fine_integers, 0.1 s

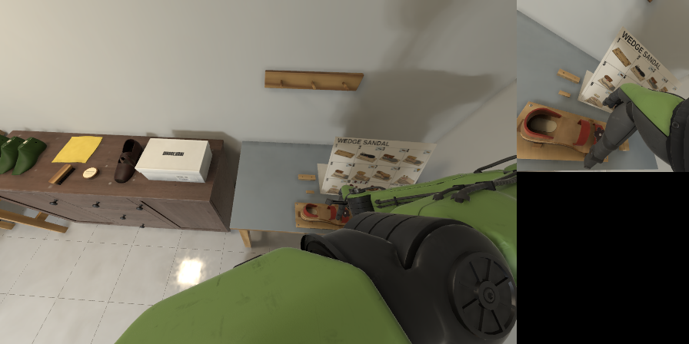R 229 -427 161, -11 -3 -99, 71 -70 -6, 96, tips 15 -12 123, 21 102 125, 4 106 125, -12 106 121. Base. Head -22 58. Camera 114 -26 815, 49 -20 -85, -38 -93 0
22902,-42665,16123,-28765,-12017,1824,9600,1504,-1215,12296,2111,10192,12544,374,10602,12512,-1207,10646,12129,0,0,0,-3846,10117

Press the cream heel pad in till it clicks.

done
